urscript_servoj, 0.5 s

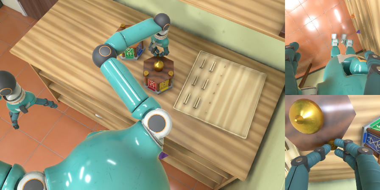R joints 125 11 113 100 81 84 68, 449 -461 157, 4 2 -100, 87 48 4, 6, tips 0 -12 146, 12 11 147, -12 11 147. L joints 131 72 -58 121 -47 106 -1, 300 146 376, 0 0 -100, 0 -100 0, 126, tips 0 75 145, 12 -74 147, -12 -74 147. Torso joints 436. Base. Camera -225 -51 1257, 41 -19 -89, -47 -88 -3
servoj([2.1816, 0.1949, 1.9721, 1.7518, 1.4050, 1.4631, 1.1799]) # right
rq_move(243) # right
set_thumb([0.000, -0.012, 0.146]) # right
set_index([0.012, 0.011, 0.147]) # right
set_middle([-0.012, 0.011, 0.147]) # right
servoj([2.2816, 1.2486, -1.0121, 2.1051, -0.8166, 1.8513, -0.0187]) # left
rq_move(0) # left
set_thumb([0.000, 0.075, 0.145]) # left
set_index([0.012, -0.074, 0.147]) # left
set_middle([-0.012, -0.074, 0.147]) # left
set_torso([0.436])
set_base([0.000, 0.000, 0.0000])

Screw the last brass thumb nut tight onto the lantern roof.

servoj([2.2244, 0.2468, 2.0442, 1.6928, 1.3099, 1.4204, 0.0651]) # right
servoj([2.2768, 1.2485, -1.0144, 2.1061, -0.8195, 1.8490, -0.0211]) # left
